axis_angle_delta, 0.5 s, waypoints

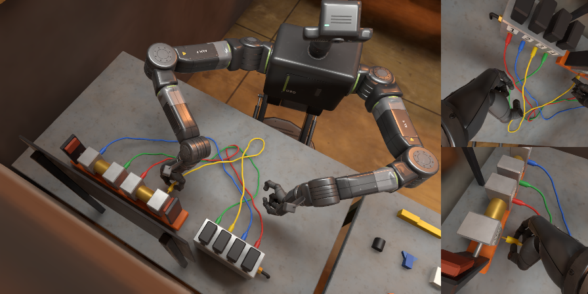R 557 -344 898, 47 18 -87, -28 -90 -34, 3, tips 17 34 106, 19 57 107, 6 46 62, -10 44 55, -23 42 51. L 511 -51 985, -43 -76 -48, -56 -18 81, 14, tips 17 -26 107, 18 -68 108, 6 -43 74, -10 -41 66, -21 -39 60. Base. Camera 854 -111 1943, -43 -11 -90, -29 96 2

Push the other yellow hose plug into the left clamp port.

right position: 0.6 -0.1 -0.1; rotation: 0.41 0.82 0.40 1.2; gripper: 0.1; thumb: 0.1 1.0 -0.5; index: 0.2 -1.1 -0.6; middle: 0.0 0.0 0.0; ring: 0.0 -0.1 0.1; little: 0.0 0.0 0.0
left position: 0.0 0.0 0.0; thumb: 0.0 0.0 0.0; middle: 0.0 -0.1 -0.1; ring: 0.0 0.0 0.0; little: 0.0 0.0 0.0
base: 0.0 0.0 0.0
